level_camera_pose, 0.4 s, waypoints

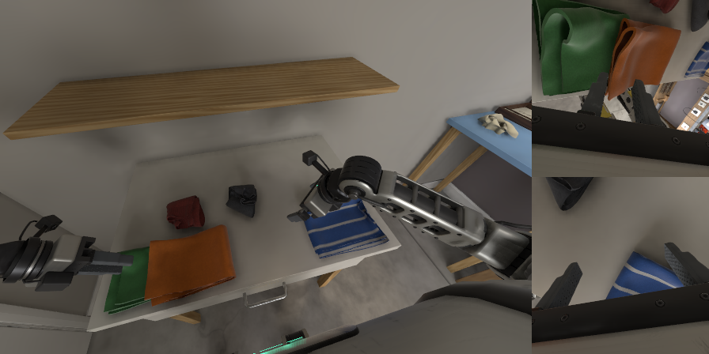R 105 438 295, -29 89 35, 61 -11 78, 110. L -318 439 130, 56 81 18, 78 -59 23, 33. Base. Head -14 49. Camera 1344, 0 75 66, 100 0 0
R526610324471589535561489578110 L420610282556581518578441523033 B500500500 E500500

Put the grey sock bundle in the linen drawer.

R500611331487592537591496542110
